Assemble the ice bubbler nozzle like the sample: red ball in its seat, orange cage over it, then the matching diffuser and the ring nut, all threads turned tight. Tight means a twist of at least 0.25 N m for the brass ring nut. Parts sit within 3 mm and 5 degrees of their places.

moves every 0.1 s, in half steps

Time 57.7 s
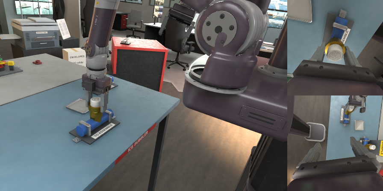C526 R531533459469588465407478528094e578430443 L462597417500600500585500448058e484477397

L500498498500612498500
L500498498500614498500
L500498498500614498500
L500498498500614498500
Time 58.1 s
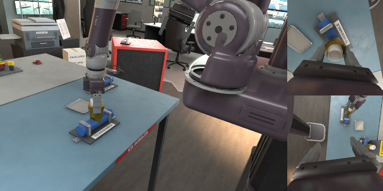C526 R531533459469588465407478528094e578430443 L462597417500600500518500402058e484477397

L500498498500612500500
L500498498500614500500
L500498498500612500500
L500498498500612500500
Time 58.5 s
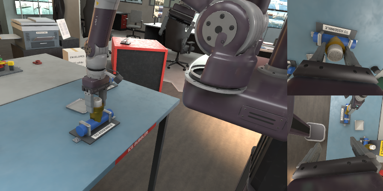C526 R531533459469588465407478528094e578430443 L462597417500600500440500420058e484477397

L500498498500614500500
L500498498500614500500
L500498498500614500500
L500498498500612500500
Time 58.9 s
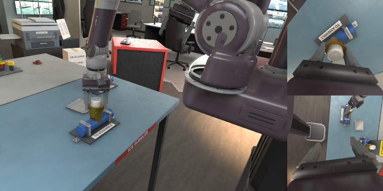C526 R531533459469588465407478528094e578430443 L462597417500600500400500492058e484477397

L500498498500612500500
L500498498500612500500
L500498498500612498500
L500498498500612498500
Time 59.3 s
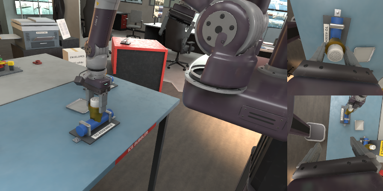C526 R531533459469588465407478528094e578430443 L462597417500600500427500568058e484478397

L500498498500612498500
L500498498500614500500
L500498498500612500500
L500498498500614500500
